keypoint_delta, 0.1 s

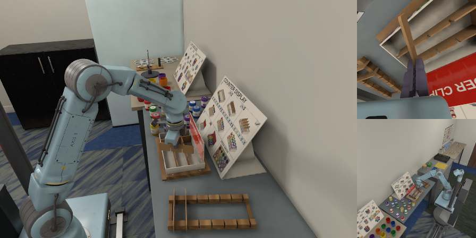R -33 586 760, 0 100 0, 23 0 97, 2. Base. Camera 694, -2 52 85, 100 4 0

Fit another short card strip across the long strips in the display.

R499506534505500504498500496 B500500500
